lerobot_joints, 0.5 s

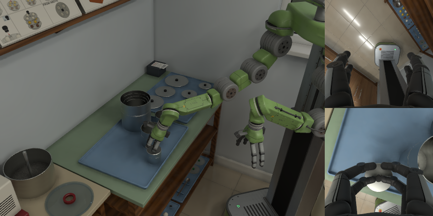R joints -10 40 14 33 143 80 -75, 735 -144 97, 37 -17 -91, -41 -91 0, 8, tips 19 -12 130, 18 12 130, -18 12 134, -18 -14 134. L joints -8 -57 94 80 109 161 -153, 356 159 228, 0 0 -100, 0 -100 0, 126, tips 18 74 147, 18 -74 147, -18 -74 147, -18 74 147. Torso joints 790. Base. Camera 1014 1064 1177, -23 -80 -56, -96 27 1
{"right_j1.pos": -9.7, "right_j2.pos": 40.1, "right_j3.pos": 14.1, "right_j4.pos": 33.0, "right_j5.pos": 142.9, "right_j6.pos": 80.1, "right_j7.pos": -75.4, "right_grip.pos": 6, "right_thumb_x.pos": 18.6, "right_thumb_y.pos": -11.8, "right_thumb_z.pos": 130.4, "right_index_x.pos": 18.4, "right_index_y.pos": 11.7, "right_index_z.pos": 130.3, "right_middle_x.pos": -18.4, "right_middle_y.pos": 11.6, "right_middle_z.pos": 133.5, "right_ring_x.pos": -18.4, "right_ring_y.pos": -14.5, "right_ring_z.pos": 133.5, "left_j1.pos": -8.0, "left_j2.pos": -57.2, "left_j3.pos": 94.0, "left_j4.pos": 80.4, "left_j5.pos": 109.0, "left_j6.pos": 160.5, "left_j7.pos": -153.0, "left_grip.pos": 100, "left_thumb_x.pos": 18.4, "left_thumb_y.pos": 74.0, "left_thumb_z.pos": 146.6, "left_index_x.pos": 18.4, "left_index_y.pos": -74.1, "left_index_z.pos": 146.5, "left_middle_x.pos": -18.4, "left_middle_y.pos": -74.1, "left_middle_z.pos": 146.5, "left_ring_x.pos": -18.4, "left_ring_y.pos": 74.1, "left_ring_z.pos": 146.5, "t1.pos": 790.3, "forward.pos": 0.0, "left.pos": 0.0, "turn_left.pos": 0.0}

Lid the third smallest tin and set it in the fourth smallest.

{"right_j1.pos": -8.0, "right_j2.pos": 31.1, "right_j3.pos": 29.8, "right_j4.pos": 41.6, "right_j5.pos": 136.0, "right_j6.pos": 98.9, "right_j7.pos": -86.2, "right_grip.pos": 6, "right_thumb_x.pos": 18.6, "right_thumb_y.pos": -11.3, "right_thumb_z.pos": 130.0, "right_index_x.pos": 18.4, "right_index_y.pos": 11.9, "right_index_z.pos": 130.5, "right_middle_x.pos": -18.4, "right_middle_y.pos": -8.4, "right_middle_z.pos": 116.3, "right_ring_x.pos": -18.4, "right_ring_y.pos": 8.4, "right_ring_z.pos": 116.6, "left_j1.pos": -8.1, "left_j2.pos": -57.4, "left_j3.pos": 93.9, "left_j4.pos": 80.7, "left_j5.pos": 109.0, "left_j6.pos": 160.5, "left_j7.pos": -152.9, "left_grip.pos": 100, "left_thumb_x.pos": 18.4, "left_thumb_y.pos": 74.0, "left_thumb_z.pos": 146.6, "left_index_x.pos": 18.4, "left_index_y.pos": -74.1, "left_index_z.pos": 146.5, "left_middle_x.pos": -18.4, "left_middle_y.pos": -74.1, "left_middle_z.pos": 146.5, "left_ring_x.pos": -18.4, "left_ring_y.pos": 74.1, "left_ring_z.pos": 146.5, "t1.pos": 790.6, "forward.pos": 0.1, "left.pos": 0.1, "turn_left.pos": 0.0}
